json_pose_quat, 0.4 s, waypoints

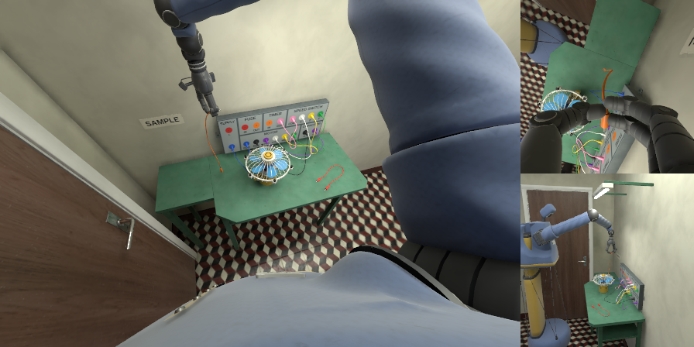R 834 44 409, 2 -4 -100, 94 34 0, 0, tips 0 -13 160, 15 4 159, -15 11 162. Base. Head -12 53. Camera 130 -19 854, 59 -13 -80, -22 -98 0
{"arm": {"position": [0.834, 0.044, 0.409], "rotation": [0.019, 0.576, 0.817, -0.011], "gripper": 0.000, "thumb": [0.000, -0.013, 0.160], "index": [0.015, 0.004, 0.159], "middle": [-0.015, 0.011, 0.162]}, "base": [0.000, 0.000, 0.000], "head": [-0.218, 0.918]}

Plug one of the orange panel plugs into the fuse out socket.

{"arm": {"position": [0.860, 0.060, 0.400], "rotation": [0.019, 0.577, 0.816, -0.011], "thumb": [0.000, -0.003, 0.154], "index": [0.015, 0.000, 0.157], "middle": [-0.015, -0.001, 0.156]}, "base": [0.000, 0.000, -0.001], "head": [-0.210, 0.914]}
